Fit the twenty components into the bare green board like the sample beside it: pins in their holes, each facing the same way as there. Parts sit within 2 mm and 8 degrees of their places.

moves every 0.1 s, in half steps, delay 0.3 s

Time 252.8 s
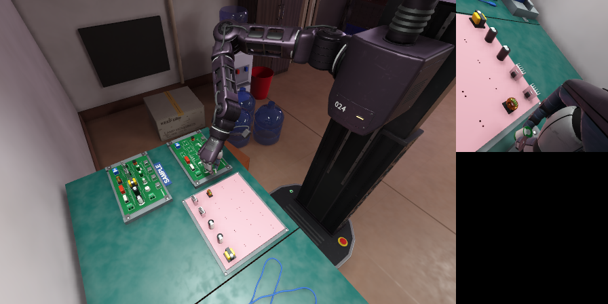C547 R488644371501600500447500415003t513528604i514549605m505538553r492535548l482535543e504567450

R469498573500466500500e527496541
R469498571500466500500e529508537
R471500571502466500500
R469502577502464500500
R469506575500464502500
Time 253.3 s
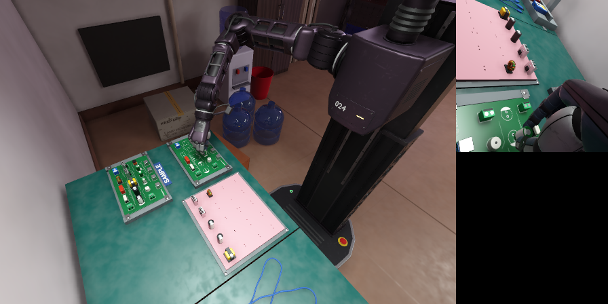C547 R479644392500600500474500403003t513528604i514549605m505538553r492535548l482535543e513567464

R473514565498466502500
R481522548498474500500
R492528524500484500500
R498526506
R502516500502498502500
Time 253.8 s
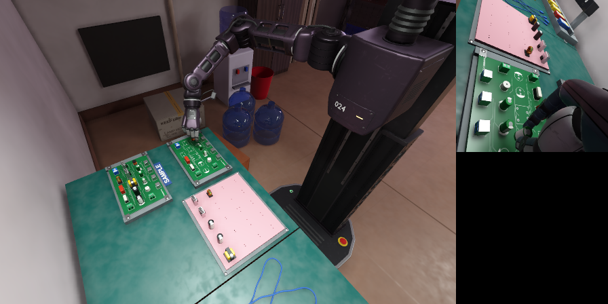C547 R471647410500600499502499400003t513528604i514549605m505538553r492535548l482535543e515570466

hold
hold
hold
hold
hold
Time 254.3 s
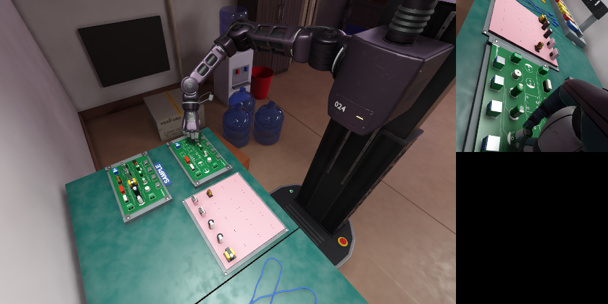C547 R471651411500600500505500400003t513528604i514549605m505538553r492535548l482535543e514572465

R502498498
R502498496
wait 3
R500502498500498498500
R498504498500496498500
R500506498
R500508500500498500500
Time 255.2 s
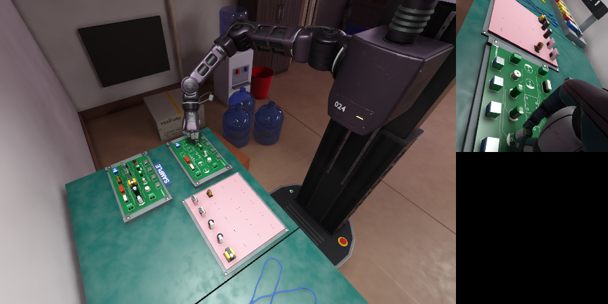C547 R471651411500600500506500400003t513528604i514549605m505538553r492535548l482535543e514572464

R502508500t502511497r500501499
R502508500
R502506498
R502506498
hold
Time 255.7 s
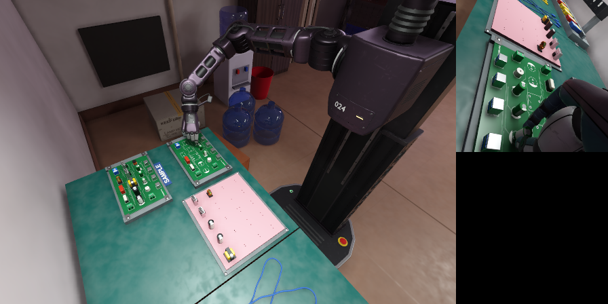C547 R471653411501600500508500400003t513528604i514549605m505538553r492536547l482535543e513573463

R502502500
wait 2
R502498500t501508498i501492498
Rt500503499i500497499
Rt500499500i500501500
R500498498t500497500i500503500
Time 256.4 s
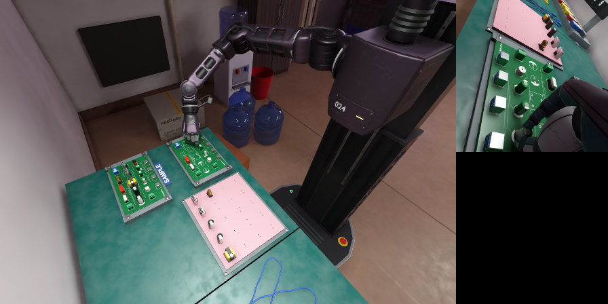C547 R471654411501600500508500400003t513528604i514549605m505538553r492536547l482535543e513573463

Rt500495500i500505500
R502496498
R502482498t500498500m500499502r500500501l500500501
R502466496500504500500m500499503r500499503l500499503
R506456482500514500500i499501500m500499506r500497504l501498504
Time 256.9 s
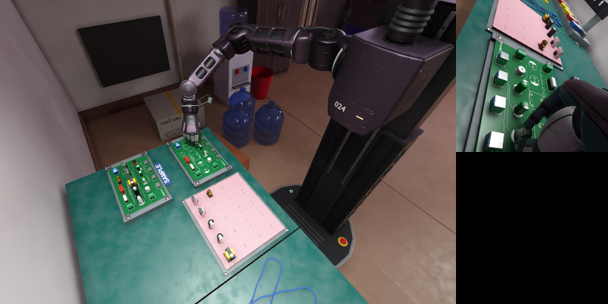C547 R471654411501600500508500400008t513525605i513553606m505538553r492536547l482535543e513573463

R513456464500526500500t499499500i499502500m500500504r500499505l500499505
R517466444500534500500m500500503l500500503e506480510
R521480428500538500500m500500502r500500503l500500502e494482496
R522492420500540500500t500499500l500500501
R524496420500540500500m500500502r500500502l500500501e480492476
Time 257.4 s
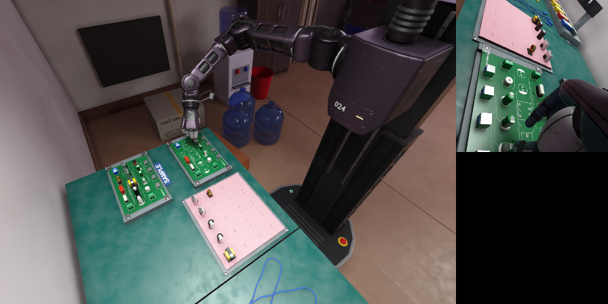C547 R472645406501600500495500400011t513523605i513556606m505537558r492534552l482533547e515569466

R524498420500538500500m500500502l500500501e481502472
R523498422500538500500e477512466
R523500422500540500500m500500502r500500501
R522498420500540500500
R522498420498540502500l501500501
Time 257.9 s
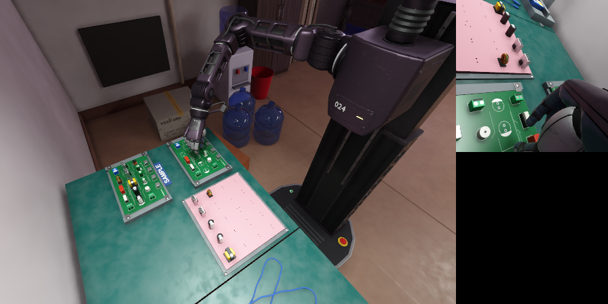C547 R477643386501600501462501407012t513522605i513557606m505536561r492534555l482533549e510568459

R522500420498540502500
R522500418498542502500
R521502422500540500500
R519506432500536500500e478518420
R515510446500530500500e485518430
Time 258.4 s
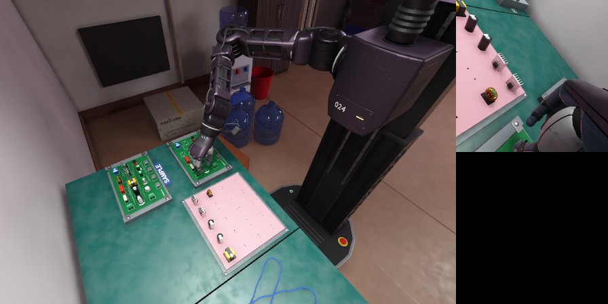C547 R483643366500600500432500426012t513522605i513557606m505536562r492534556l482533550e502575444

R509508468500518502500
R506504488
hold
hold
hold
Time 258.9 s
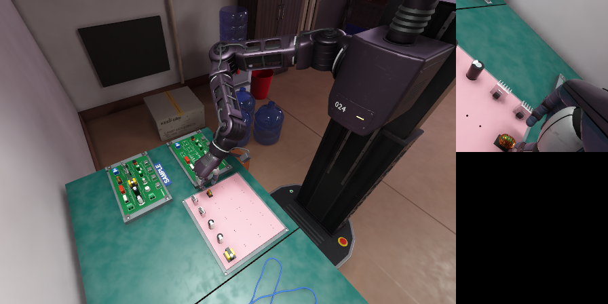C547 R487645352500600500416500445012t513522605i513557606m505536562r492534556l483533550e499579429

R502518500
R502534500
R502542500
R502536500t500505500i501493500
R502524500
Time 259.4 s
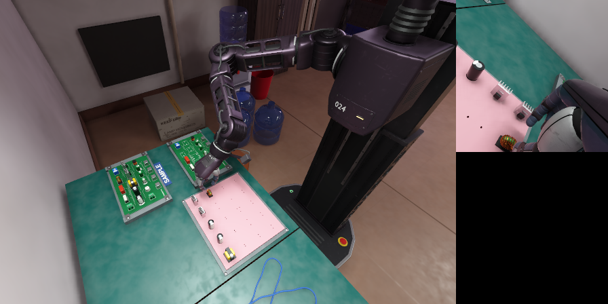C547 R487648352500600500416500445012t513522605i513557606m505536562r492534556l483533550e499581429

R502510500t500505500i501493500
Rt500505500i501493500
R502500500t500505500i500493500
Rt500505500i501493499
Rt500503499
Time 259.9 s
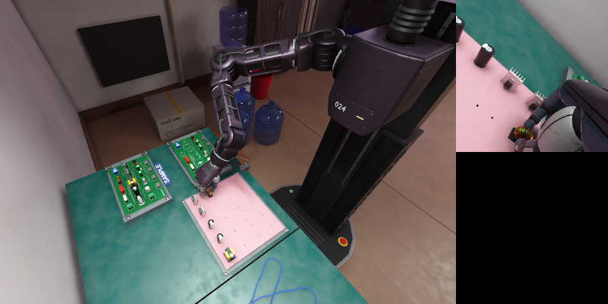C547 R487654352500600500416500445004t513527605i514550606m505536562r492534556l483533550e500584428

Rt501508497i502491496m500500498r500500498l500500498
R502498498t502512495i502489495m500500497
R502486498i501490496r500500497
R502470500t501513496i501491496m500500497l500500498
R496456514t501512496i501492496m500500497r500500498
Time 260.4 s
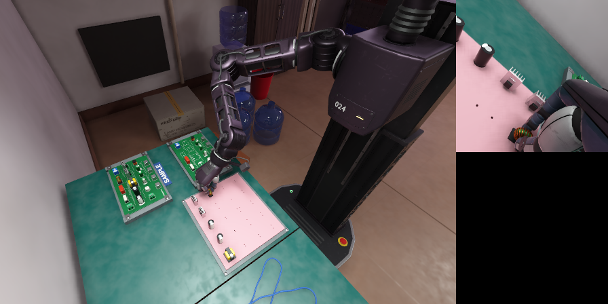C547 R486654352500600500416500445001t513527605i514545606m505537562r492534555l482533549e500584428

R483452528i501493497r500500498l501500498e499462536
R469462551
R457474571i501493497m500500497r500500498l500500498
R448488583
R444494587i501493497r500500498l500500498
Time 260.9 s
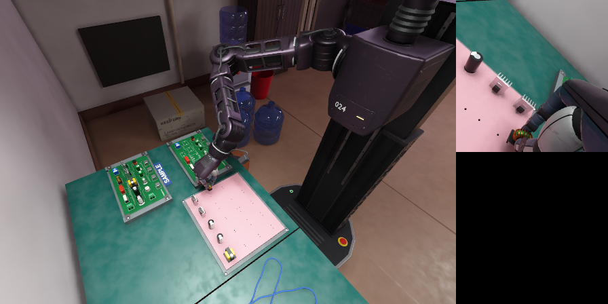C547 R484646356499600500416499445002t512526605i514544606m506537557r492534552l483533547e500578435

R444498589i501494497m500501498r500500498
R444500591
R446502589e525482548
R448504585
R457510569t502513496i501494497m500500499r499501499l500501499
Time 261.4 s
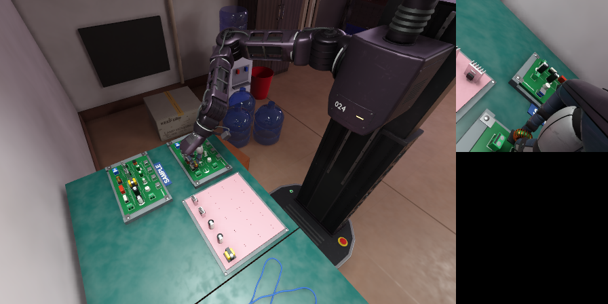C547 R470643378500600500416500445002t512526605i514544606m506537554r492534549l482533544e507574453

R469518551
R483526528
R494528510
R500520500
Ri501494497r500501499l500501499
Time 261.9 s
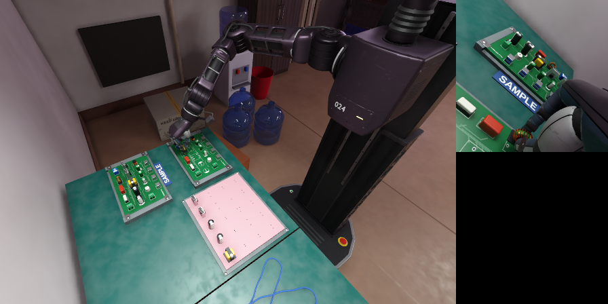C547 R459646396500600500416500445002t513526605i514544606m506538553r491534548l482534543e511572460

hold
hold
R498502498500504498500
R496504496500508496500
R496506498500506496500
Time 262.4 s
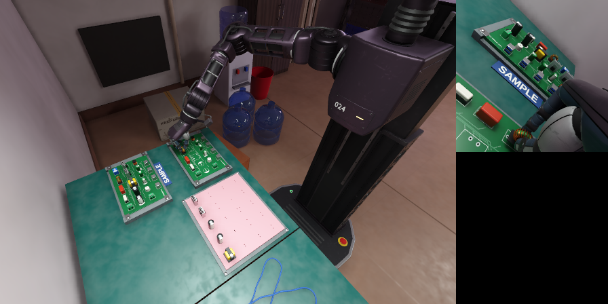C547 R458650397500600500416500445002t513526605i514544606m506538552r491535547l482535542e510573459

R500506500
R502506500
R502506498
R502508498
R502508498
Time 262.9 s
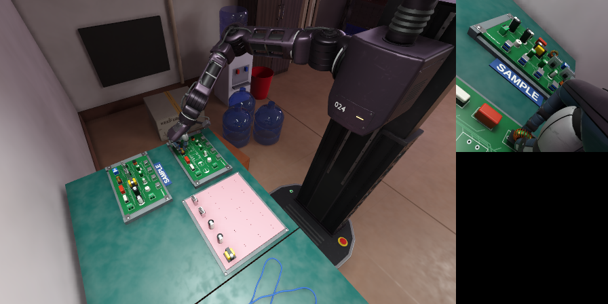C547 R457652397502600500415502448002t513526605i514544606m506538552r491535547l482535542e509574458

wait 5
R500502500
hold
hold
R502500500t502510497i501496498r500501500
Rt500503499i500499499
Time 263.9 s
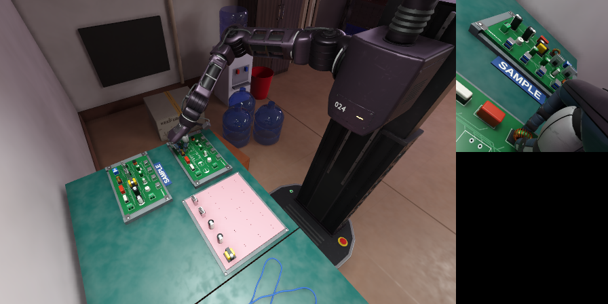C547 R457653397502600500414502448002t513526605i514544606m506538552r491535547l482535542e509574457

Rt500499500i500501500r500499500
Rt500497500i499503501r500499500
Rt500496500i499506501
R502496500t500494500i498514500m500499504r500499503l501498502
R502482498t500497500i499512499m500500505l500498505
R502466496t500502500i499508499m500500505r500499506l500499503
R508456484t500504500i500502499m500500504l500499505
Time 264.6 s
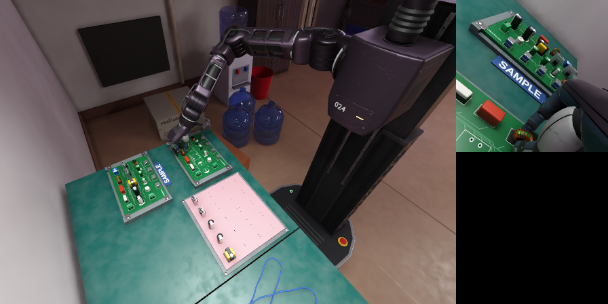C547 R457653397502600500415502448009t513521605i513548607m506537553r492535547l482535543e509574457

R519458468t500498500i500505500
R531468441t500494500i500507500r500500502
R542482415500498500500t500493500m500500502r500500502e477500462
R548492401l500500501e469506443
R552496395m500500503e467508433
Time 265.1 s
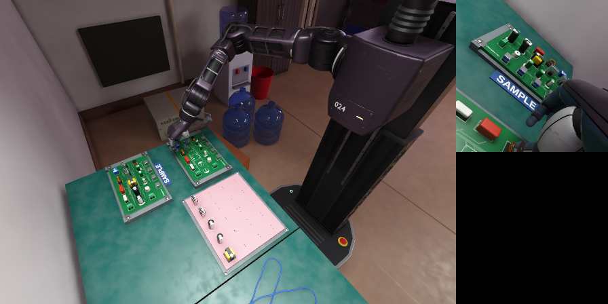C547 R461644390502600500414501448016t512520605i513559606m506537559r492533553l482533549e509572457

R554498393
R552500395500498502500
R552500395
R552500395e480516410
R554500395e484510402
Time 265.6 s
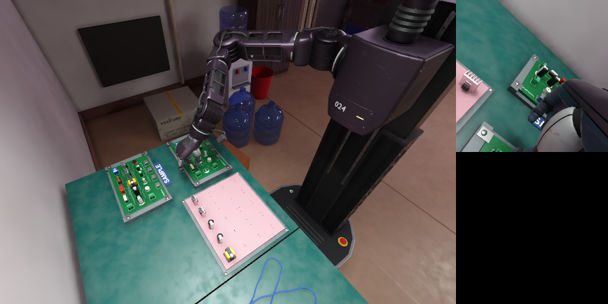C547 R473643364501600500415501447022t512516605i512563606m506537562r492533555l482532550e501575440

R554498393
R554498393500498500500
R552498395
R552500397500498502500e512508398
R552500397
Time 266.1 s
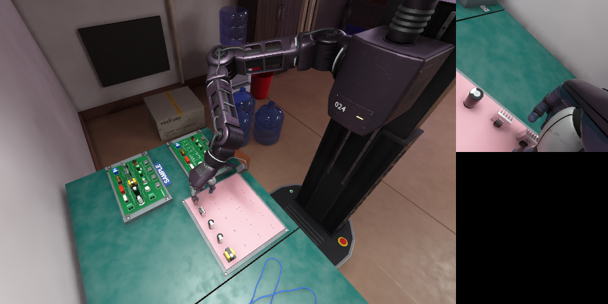C547 R487643337501600500416501447022t512515605i512563606m506537562r492533555l482532550e498579414

R552500399
R550502407
R539506425
R529510447500498502500e527508445
R515508472
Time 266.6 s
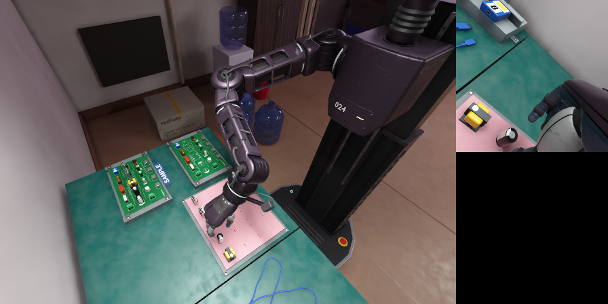C547 R500644311501600500416501446022t512515605i512563606m506537562r492533555l482532550e504582388

R506502490
R502500500498500500500
hold
hold
R502516500
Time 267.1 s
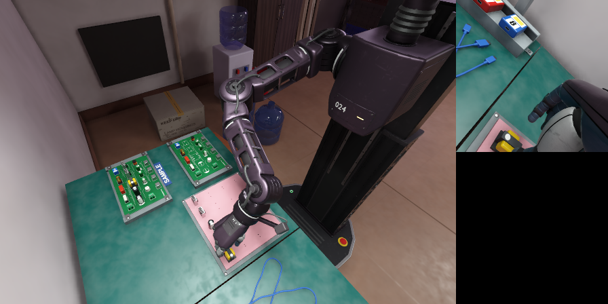C547 R503645303500600500416500445022t512515605i512563606m506537562r492533555l482533550e508583381

R502534502
R502542502
R504536500t500506500i500494500
R504522500
R502512500t500506500i500494500
